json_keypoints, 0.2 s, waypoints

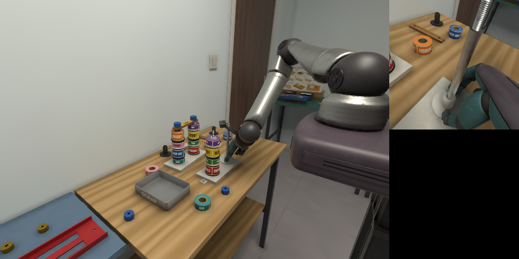R 454 -132 843, 41 8 -91, 26 -96 3, 39, tips 15 20 124, 24 73 125, 7 74 125, -10 40 62, -22 40 56. Base. Camera 61 599 1283, 59 -73 -35, -78 -63 0
{"arm": {"points": [404.9, -142.1, 952.6, 446.0, -103.8, 842.6, 461.3, -160.2, 844.2], "thumb": [14.8, 19.9, 124.2], "index": [23.7, 73.0, 125.1], "middle": [6.5, 73.8, 125.4], "ring": [-10.0, 40.3, 61.5], "little": [-21.5, 39.7, 55.7]}, "base": [0.0, 0.0, 0.000]}

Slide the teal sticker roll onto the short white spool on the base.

{"arm": {"points": [377.3, -131.6, 966.8, 417.4, -82.7, 856.8, 436.8, -162.4, 859.1], "thumb": [14.8, 4.9, 124.2], "index": [23.7, 88.0, 125.1], "middle": [6.5, 88.8, 125.4], "ring": [-10.0, 40.8, 63.2], "little": [-20.6, 38.8, 58.5]}, "base": [0.0, -0.1, 0.000]}
